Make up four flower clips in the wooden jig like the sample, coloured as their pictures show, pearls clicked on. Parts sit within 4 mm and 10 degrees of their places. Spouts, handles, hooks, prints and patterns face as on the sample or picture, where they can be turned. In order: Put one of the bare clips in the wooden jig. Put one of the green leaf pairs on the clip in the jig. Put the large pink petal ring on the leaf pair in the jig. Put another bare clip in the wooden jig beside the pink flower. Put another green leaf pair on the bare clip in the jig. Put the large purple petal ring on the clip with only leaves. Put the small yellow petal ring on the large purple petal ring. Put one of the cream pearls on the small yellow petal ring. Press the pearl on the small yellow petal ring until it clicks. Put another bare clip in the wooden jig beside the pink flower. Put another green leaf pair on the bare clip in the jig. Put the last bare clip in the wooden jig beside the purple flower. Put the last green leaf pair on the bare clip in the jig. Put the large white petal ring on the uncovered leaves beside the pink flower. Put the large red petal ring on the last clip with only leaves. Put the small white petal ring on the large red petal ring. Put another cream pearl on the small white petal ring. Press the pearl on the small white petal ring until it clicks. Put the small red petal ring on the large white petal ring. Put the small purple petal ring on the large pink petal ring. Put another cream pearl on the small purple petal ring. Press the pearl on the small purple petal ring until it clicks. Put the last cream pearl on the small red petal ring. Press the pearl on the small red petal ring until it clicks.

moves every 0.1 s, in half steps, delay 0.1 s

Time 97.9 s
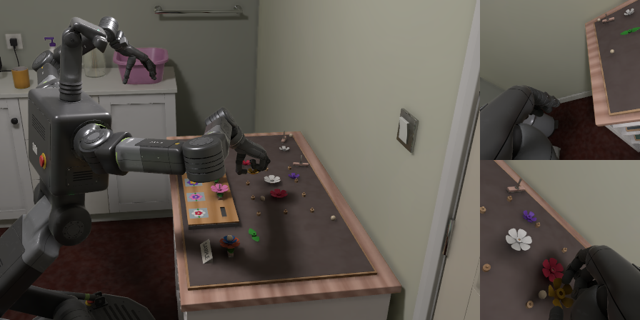C526 R510703635503600501594497533019t517524606i517571608m506544569r490541561l478540555e484647548 L409663748500600500416500446096t515512623i521394624m504394625r487393622l472396602e322654753

R409502565500484500500e524482564
R414508560502486500500e521484569
R426512551500488500500
R440518541500490502500
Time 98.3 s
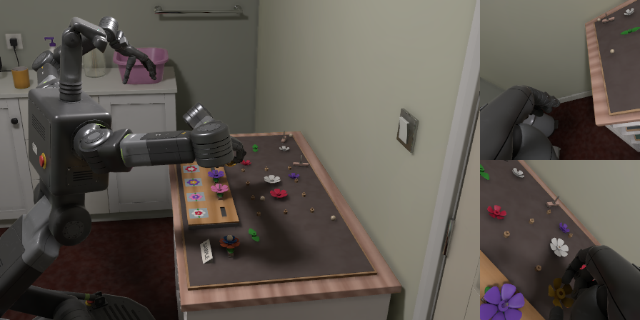C526 R492704648503600502591496542019t517524606i517571608m506544569r490541561l478540555e488644562 L409663748500600500416500446096t515512623i521394624m504394625r487393622l472396602e322654753

R461524526
R479524513502496500500
R491516504
hold
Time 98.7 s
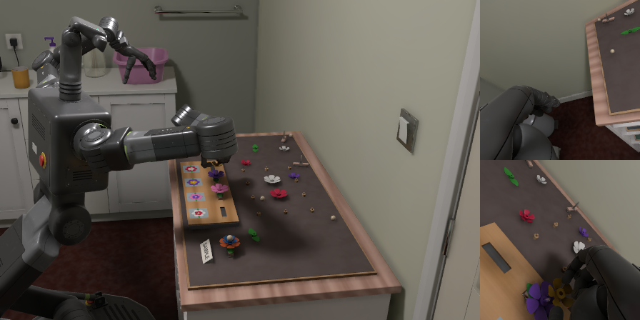C526 R485709653503600502589496546019t517524606i517571608m506544569r490541561l478540555e490645568 L408663748500600500416500446096t515512623i521394624m504394625r487393622l472396602e322654753

hold
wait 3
R501500496
hold
hold
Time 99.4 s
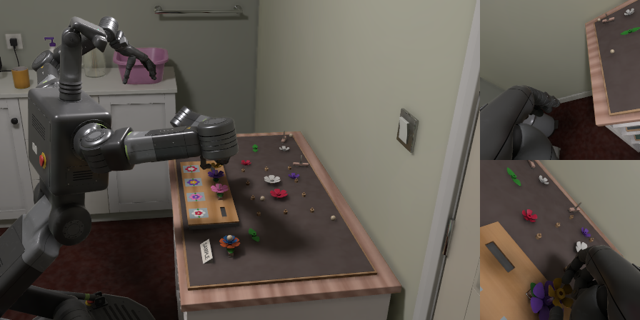C526 R485709653503600502589496546019t517524606i517571608m506544569r490541561l478540555e490646568 L408663748500600500416500446096t515512623i521394624m504394625r487393622l472396602e322654753

R499498496
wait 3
R500502498
R500506498502500500500
R500508498504498501500
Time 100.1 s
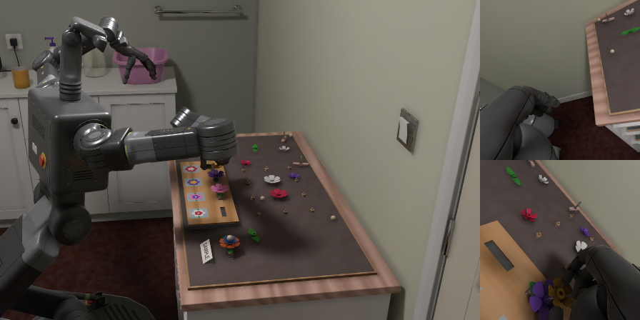C526 R485710653503600502589496546019t517524606i517571608m506544569r490541561l478540555e490646567 L408663748500600500416500446096t515512623i521394624m504394625r487393622l472396602e322654753

R499506496
R499508496
R498510499
R498510500
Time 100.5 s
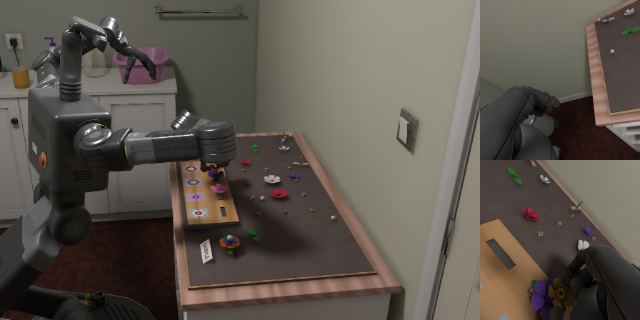C526 R485712653503600504588496547019t517524606i517571608m506544569r490541561l478540555e490648566 L408663748500600500416500446096t515512623i521394624m504394625r487393622l472396602e322654753

R500508500
R500510498
R499510496
R499510496
